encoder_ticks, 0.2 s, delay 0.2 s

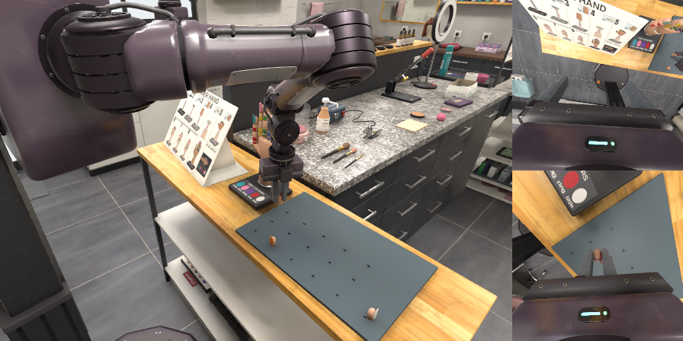R joints 94 34 -123 96 -59 0 92, 470 -171 935, 0 0 -100, 86 -51 0, 16. L joints 154 40 -136 109 -80 43 143, 442 244 1278, 0 0 -100, 0 -100 0, 110. Torso joints 860. Base. Camera -81 -623 1437, 61 61 -51, 71 -71 1
3113,2431,654,3138,1377,2046,3091,16,3800,2505,503,3283,1143,2534,3674,110,860,0,0,2048

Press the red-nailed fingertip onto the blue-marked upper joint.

3239,2368,628,3145,1353,2161,2703,0,3800,2504,504,3282,1143,2535,3674,110,859,0,0,2048
